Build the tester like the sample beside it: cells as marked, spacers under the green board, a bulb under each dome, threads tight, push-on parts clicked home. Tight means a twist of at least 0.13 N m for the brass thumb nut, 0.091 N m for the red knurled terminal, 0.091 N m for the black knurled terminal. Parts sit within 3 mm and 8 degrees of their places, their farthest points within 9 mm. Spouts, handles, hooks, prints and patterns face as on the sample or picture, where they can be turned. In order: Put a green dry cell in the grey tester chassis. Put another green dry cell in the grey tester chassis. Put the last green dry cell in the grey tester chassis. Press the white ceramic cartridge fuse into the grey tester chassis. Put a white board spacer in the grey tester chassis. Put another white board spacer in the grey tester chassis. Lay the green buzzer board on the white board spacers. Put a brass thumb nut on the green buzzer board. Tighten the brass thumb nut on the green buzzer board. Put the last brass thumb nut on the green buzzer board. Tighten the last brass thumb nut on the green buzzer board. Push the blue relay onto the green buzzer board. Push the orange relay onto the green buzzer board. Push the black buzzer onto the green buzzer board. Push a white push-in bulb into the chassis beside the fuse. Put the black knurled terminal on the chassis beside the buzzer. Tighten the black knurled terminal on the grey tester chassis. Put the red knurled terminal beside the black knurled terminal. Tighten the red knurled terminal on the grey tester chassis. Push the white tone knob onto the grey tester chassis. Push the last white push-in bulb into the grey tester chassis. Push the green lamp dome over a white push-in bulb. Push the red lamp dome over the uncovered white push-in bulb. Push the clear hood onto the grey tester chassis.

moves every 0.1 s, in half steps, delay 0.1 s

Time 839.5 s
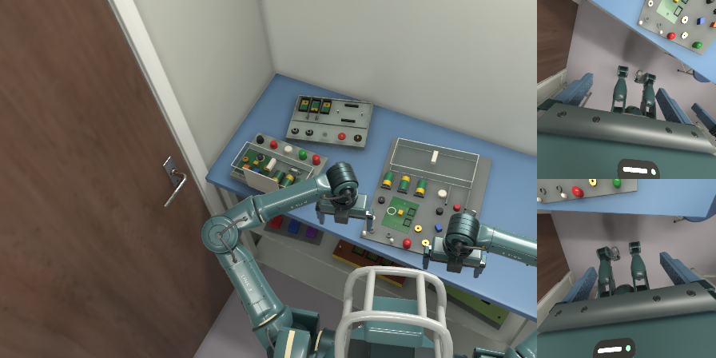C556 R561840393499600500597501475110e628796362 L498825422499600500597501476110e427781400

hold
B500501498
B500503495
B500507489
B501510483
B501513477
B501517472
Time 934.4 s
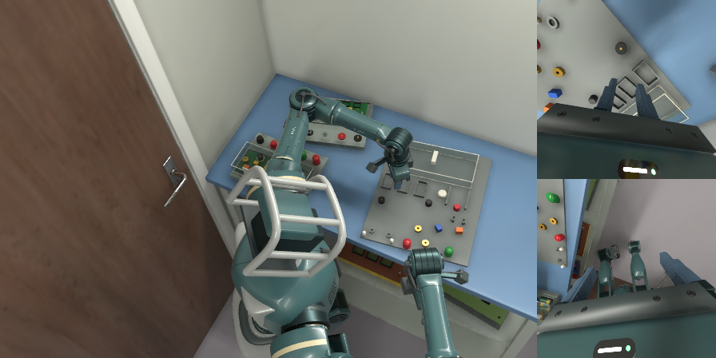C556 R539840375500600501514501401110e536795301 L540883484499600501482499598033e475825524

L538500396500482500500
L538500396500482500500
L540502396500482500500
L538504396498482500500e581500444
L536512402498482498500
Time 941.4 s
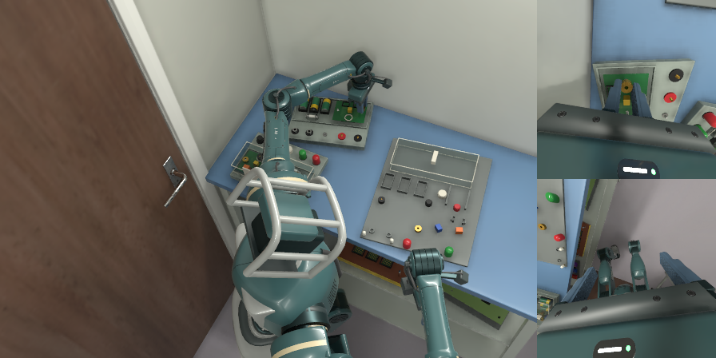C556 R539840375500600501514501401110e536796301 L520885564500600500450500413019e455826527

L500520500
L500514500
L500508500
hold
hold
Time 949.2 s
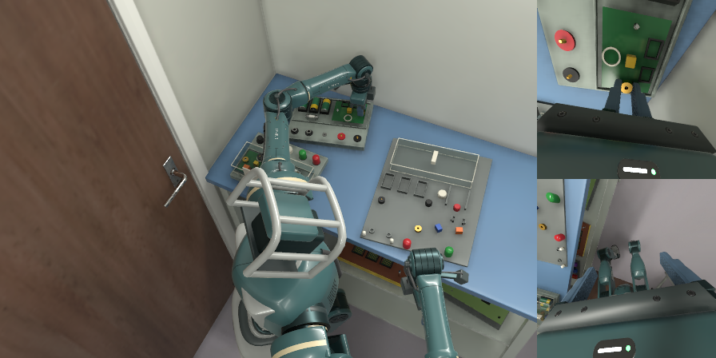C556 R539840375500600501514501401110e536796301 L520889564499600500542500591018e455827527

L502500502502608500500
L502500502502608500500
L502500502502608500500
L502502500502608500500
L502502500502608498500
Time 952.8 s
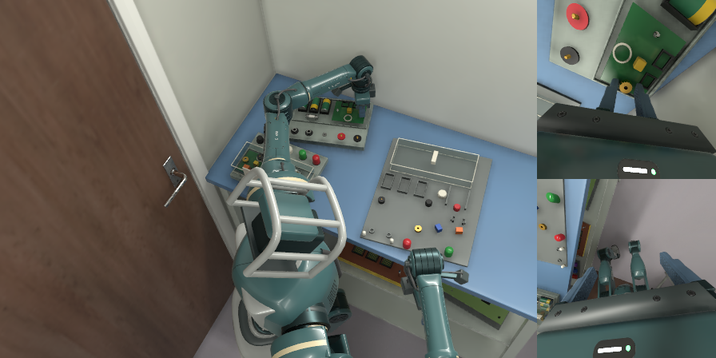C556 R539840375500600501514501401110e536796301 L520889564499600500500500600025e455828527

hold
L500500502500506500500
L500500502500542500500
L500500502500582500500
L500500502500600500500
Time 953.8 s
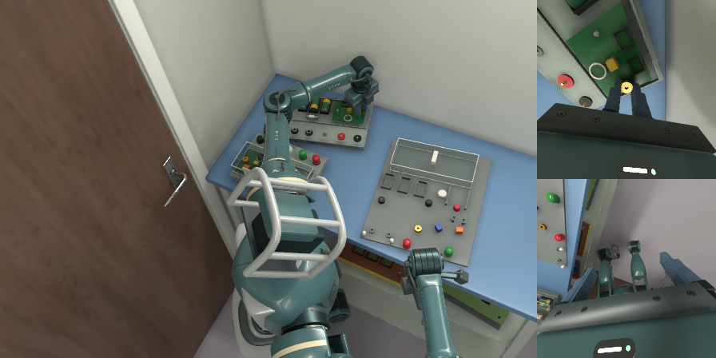C556 R539840375500600501514501401110e536796301 L520889563499600500588501548018e455828527

L502500502502606498500
L502500502502604498500
L502500502500604498500
L502500502500598498500
L502500502500562498500
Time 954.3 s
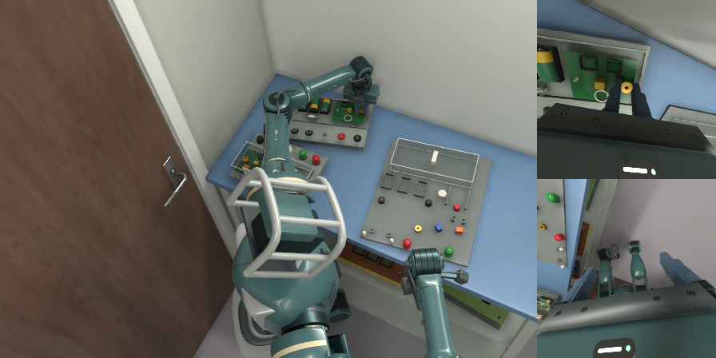C556 R539840375500600501514501401110e536796301 L520889563499600501590501456018e455828527

L502500502500524498500
hold
hold
L500500500500500500500
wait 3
L500500500500500500511
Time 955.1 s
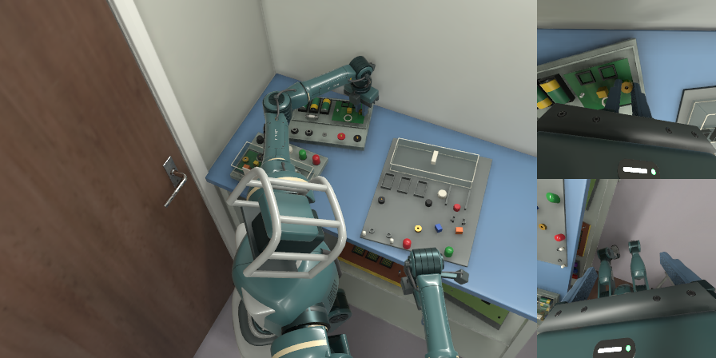C556 R539840375500600501514501401110e536796301 L520889563499600501574501433018e454828527

hold
hold
hold
L500500500500498500500
L502500502500466498500
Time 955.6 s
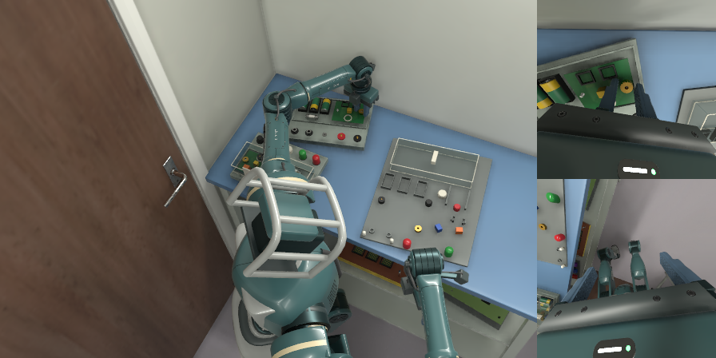C556 R539840375500600501514501401110e536796301 L520889563499600501574501433029e454828527

L502500502500424498500
L502500500500402500500
L502500500500398502500
L502500500500396500500
L500500500500396500500
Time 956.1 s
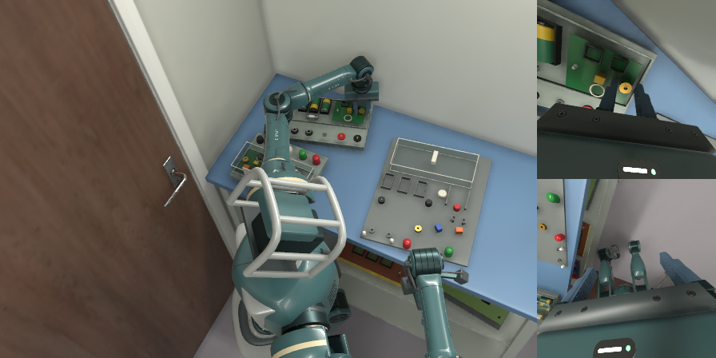C556 R539840375500600501514501401110e536796301 L520889564499600501600501501029e455829527

L498500500500396500500
L498500500500396500500
L500500500500396500500
L500498500498396500500
L500500500498394500500
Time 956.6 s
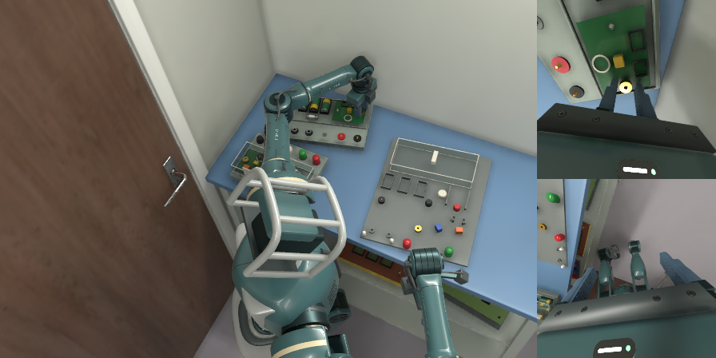C556 R539840375500600501514501401110e536796301 L520889564499600501556500583029e455829527

L500500500500398500500
L500500500500430500500
L500500500500472500500
hold
hold
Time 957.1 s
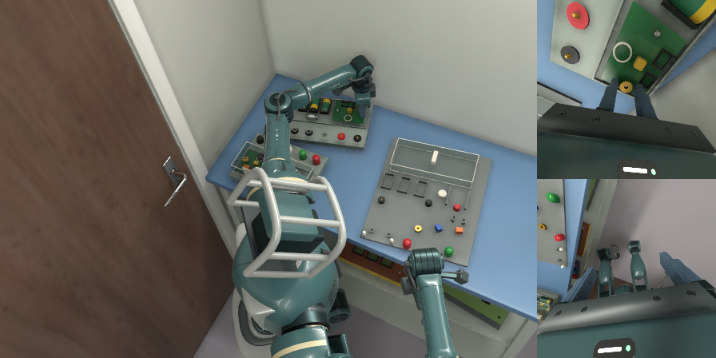C556 R539840375500600501514501401110e536796301 L520889564499600500500500600029e455829527

hold
hold
hold
L498500498
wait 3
L500500502500500500485
hold
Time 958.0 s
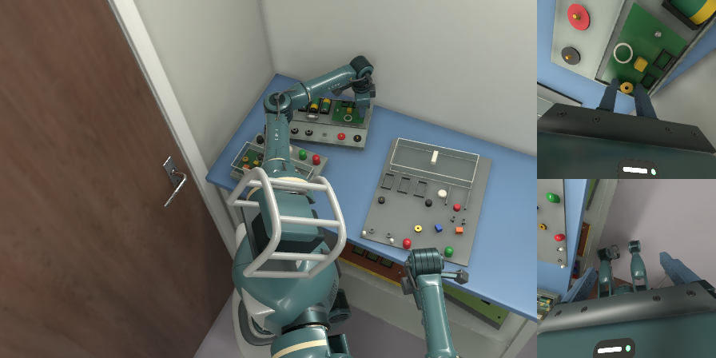C556 R539840375500600501514501401110e536796301 L520889563499600500500500600029e455829527

hold
hold
L502500500500516500500
L502500500502554500500
L502500500502588500500
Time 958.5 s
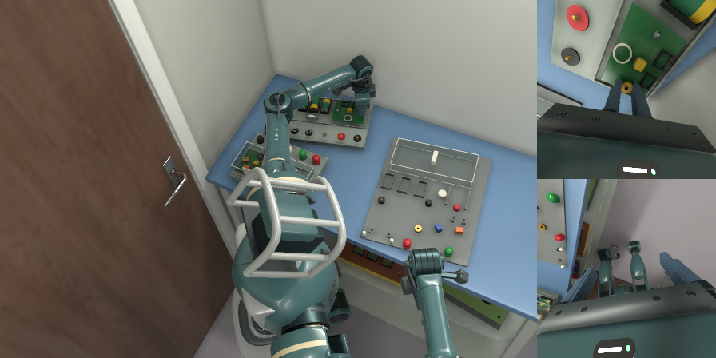C556 R539840375500600501514501401110e536796301 L520889564499600500504500600018e455829527

L500500500500602498500
L502500500500606498500
L502500500500606500500
L502500500502604500500
L502500500502604498500
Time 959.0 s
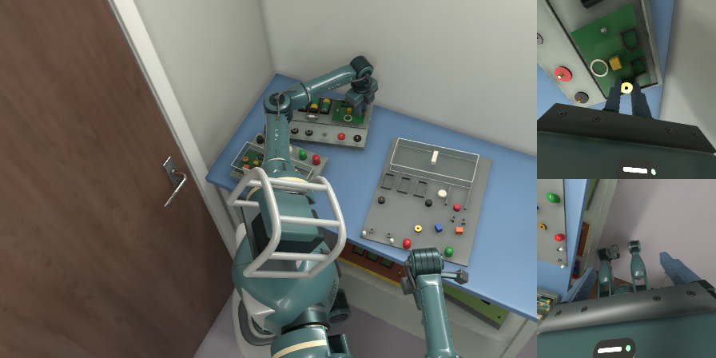C556 R539840375500600501514501401110e536796301 L520889564499600500581501559018e455829527

L502500500500604500500
L502500500500604500500
L502500500500604498500
L502500500500604498500
L502500500500588500500
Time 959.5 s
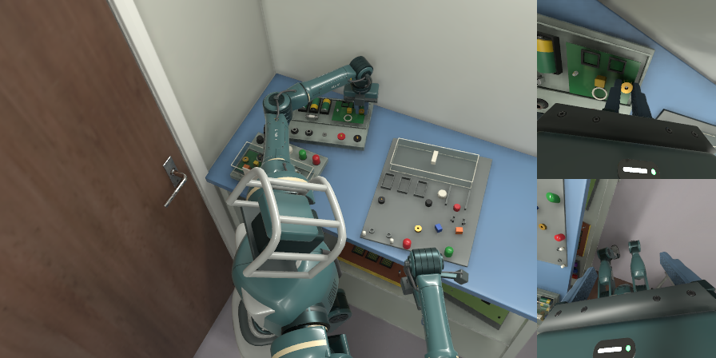C556 R539840375500600501514501401110e536796301 L520889564499600501595501468018e455829527

L502500500500548500500
L502500500500516498500
hold
hold
L502500500500498500511
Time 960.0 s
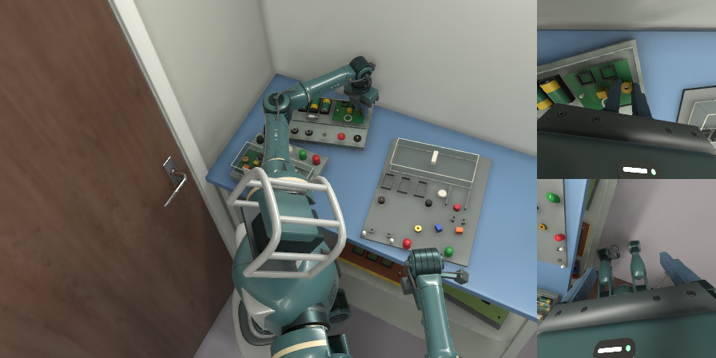C556 R539840375500600501514501401110e536796301 L520889564500600501573501432018e454829527

hold
L500500500500500500500
hold
L498500500500484500500
L498500500500444500500
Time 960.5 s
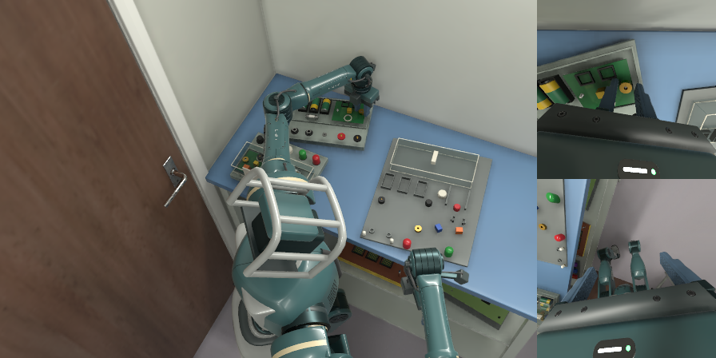C556 R539840375500600501514501401110e536796301 L520889564500600501574501432029e455829527

L500500500500410500500
L500500500500398500500
L500500500500396500500
L500500500500396500500
L500500500498396500500e502496502
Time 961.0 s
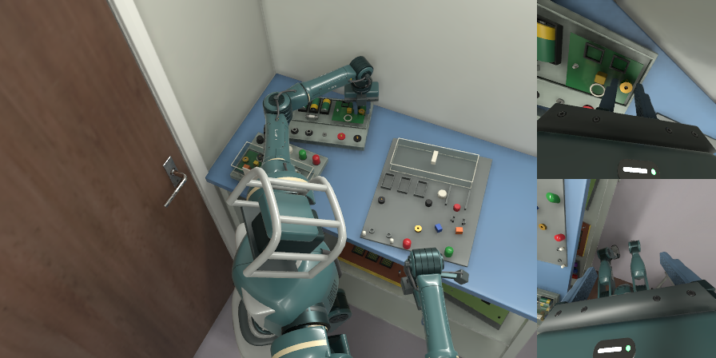C556 R539840375500600501514501401110e536796301 L520889564499600501600501501029e455829527

L500500500498396500500
L500498502500396500500
L500500500500396500500
L500500500500396500500
L500500500500396500500
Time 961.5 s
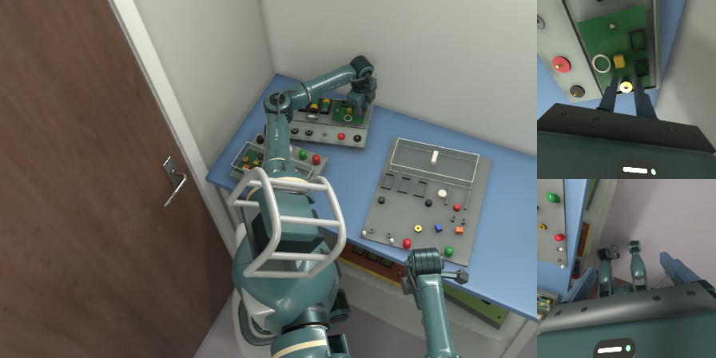C556 R539840375500600501514501401110e536796301 L520889564499600500556500583029e455829527

L500500500500412500500
L500500500500452500500
hold
hold
L500500500500500500485
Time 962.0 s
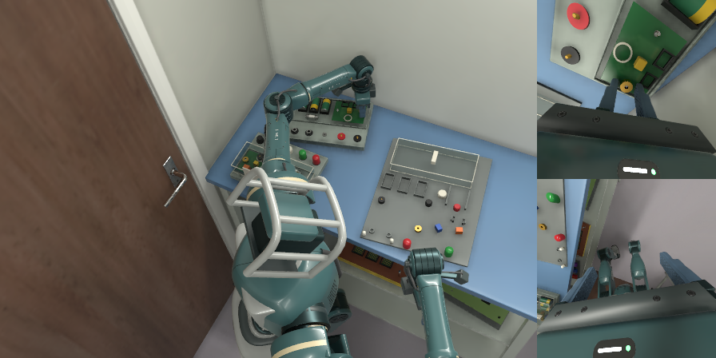C556 R539840375500600501514501401110e536796301 L520889564499600500500500600029e455829527

hold
hold
hold
L500500500500504500500
L500500500500534500500
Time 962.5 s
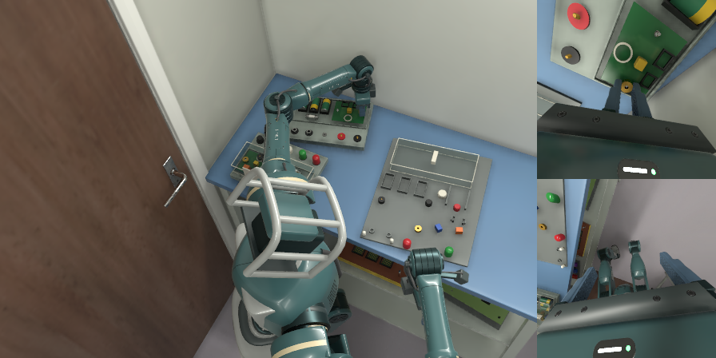C556 R539840375500600501514501401110e536796301 L520889564499600500499500600019e455829527

L500500500500574500500
L500500500500598500500
L500500500502604500500
L500500502502606500500
L500500502500604498500
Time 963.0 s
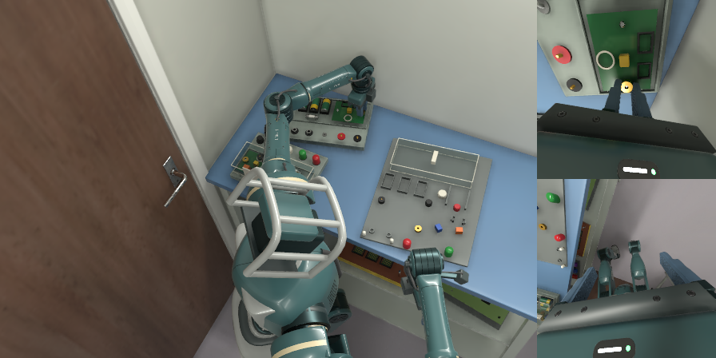C556 R539840375500600501514501401110e536796301 L520889563499600500560501580018e455829527

L500500502500604498500
L500500502500604500500
L500500502502604500500
L502500502502604498500
L502500502500604498500
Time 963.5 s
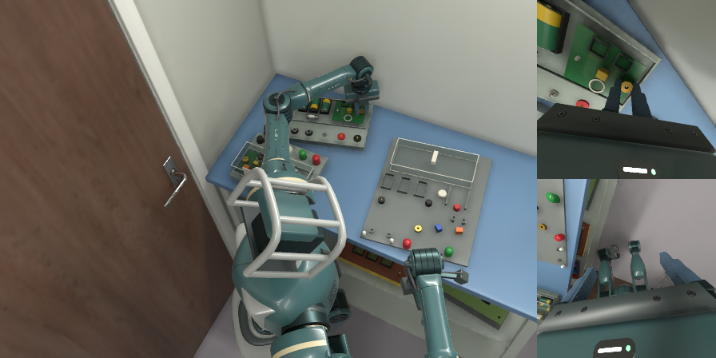C556 R539840375500600501514501401110e536796301 L520889563499600501600501496018e455829527

L502500502500602500500
L502500502500570500500
L502500502500530498500
hold
hold
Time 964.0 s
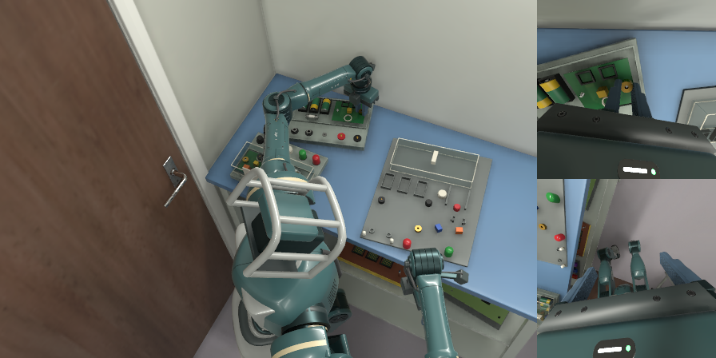C556 R539840375500600501514501401110e536796301 L520889563500600500574501432018e454829527

L500500500500500500500
hold
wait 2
L500500500500500500511
hold
hold
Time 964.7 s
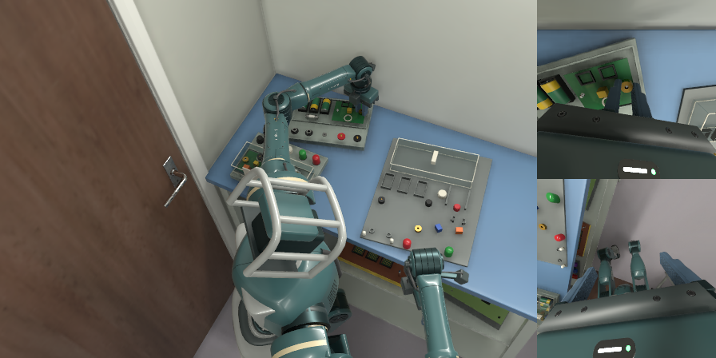C556 R539840375500600501514501401110e536796301 L520889563500600501573501432023e454829527

hold
L500500500500498500500
L502500500500470500500
L502500502500430500500
L502502500500406500500
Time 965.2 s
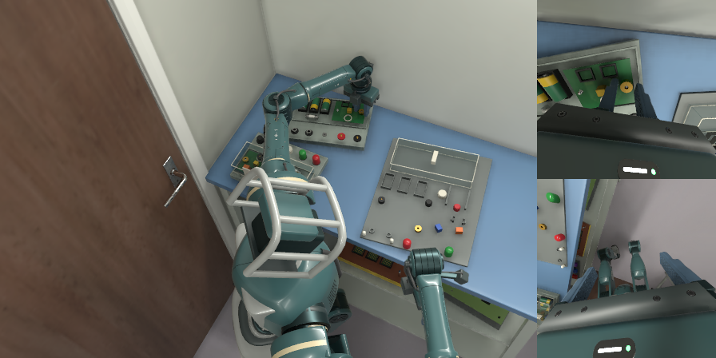C556 R539840375500600501514501401110e536796301 L520889563500600501583501444029e454829527

L500500500500396500500
L500500500500396500500
L500500500500396500500
L500500500500396500500
L500500500500396500500
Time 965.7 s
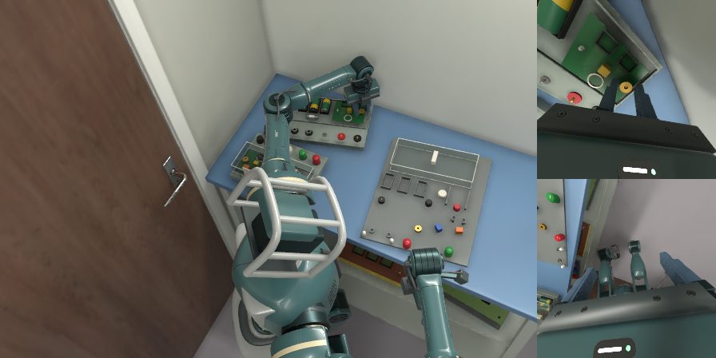C556 R539840375500600501514501401110e536796301 L520889564499600501594501535029e455829527

L500500500500396500500
L500500500500396500500
L500498500500396500500
L500498500500396500500
L500500500500422500500
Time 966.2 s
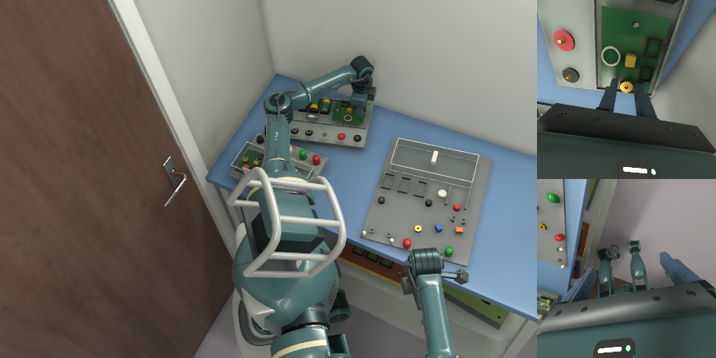C556 R539840375500600501514501401110e536796301 L520889564499600500525500597029e455830527

L500502500500464500500
hold
hold
L500500500500500500484
hold
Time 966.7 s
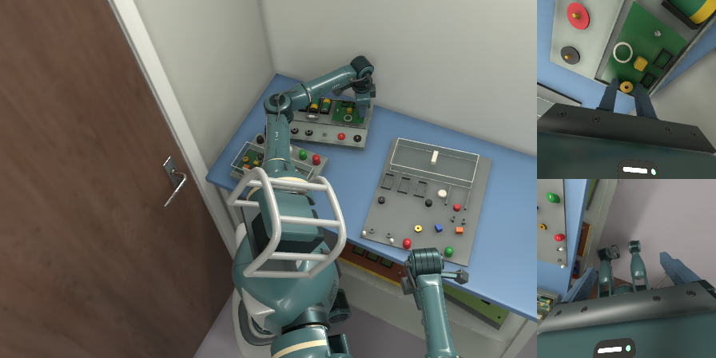C556 R539840375500600501514501401110e536796301 L520889564499600500500500600029e455830527

hold
hold
L500500500500510500500
L500500500500548500500
L500500500500584500500
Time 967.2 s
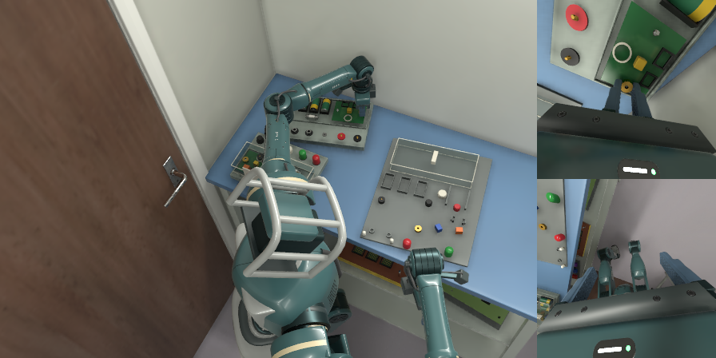C556 R539840375500600501514501401110e536796301 L520889564499600500506500600018e455830527

L500500500500602500500
L500500500500604500500
L500500502500604500500
L500500502500604500500
L500500502500604500500
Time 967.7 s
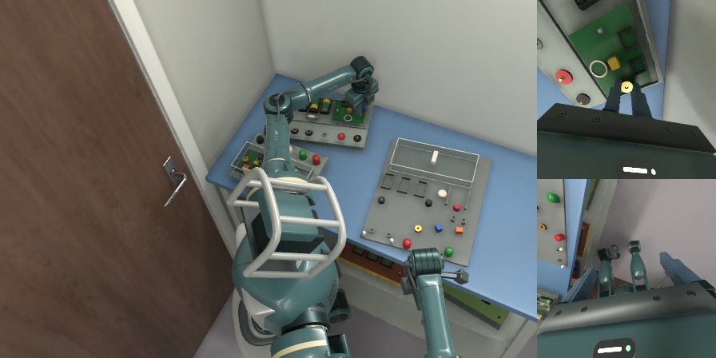C556 R539840375500600501514501401110e536796301 L520889563499600501584501554018e455830527

L500500502500604500500
L500500502500604498500
L502500502500604498500
L502500502500604498500
L502500502500594498500
